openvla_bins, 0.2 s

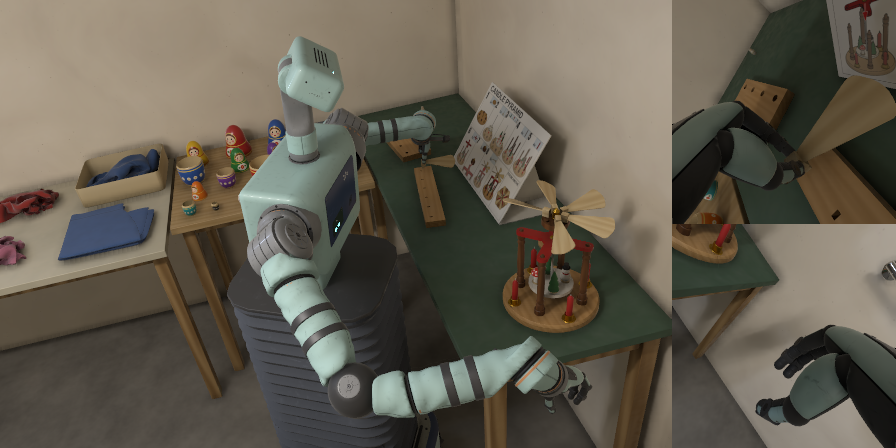R 417 327 1097, 15 81 57, 89 -36 27, 35, tips 12 15 104, 18 63 106, 4 63 105. L 298 -219 2028, 8 81 58, -5 58 -81, 1, tips 13 -29 104, 13 -49 105, 5 -37 57. Base. Camera 1897, -16 -81 -57

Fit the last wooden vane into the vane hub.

128 128 128 128 128 128 111 128 128 128 128 128 128 128 128 128 143 124 98 132 156 146 0 128 128 128 128 128 128 128 128 126 128 128 128
